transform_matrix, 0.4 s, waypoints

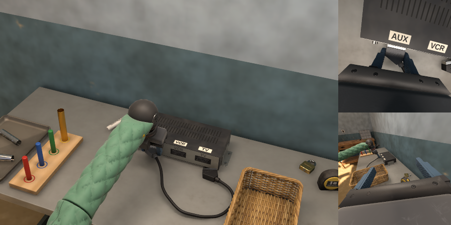R 770 -8 294, 39 92 -7, 91 -38 15, 110. L 805 700 44, 35 1 -94, 1 -100 -1, 47. Camera -182 301 976, 76 26 -59, 35 -94 3
right matrix: -0.111 0.913 0.392 0.770 0.127 -0.378 0.917 -0.008 0.986 0.151 -0.074 0.294; gripper: 0.110
left matrix: 0.937 0.007 0.348 0.805 0.004 -1.000 0.010 0.700 0.348 -0.008 -0.937 0.044; gripper: 0.047

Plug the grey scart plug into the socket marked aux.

right matrix: -0.111 0.913 0.392 0.770 0.126 -0.379 0.917 -0.008 0.986 0.151 -0.073 0.294
left matrix: 0.933 0.008 0.359 0.816 0.006 -1.000 0.009 0.701 0.359 -0.006 -0.933 0.044; gripper: 0.037
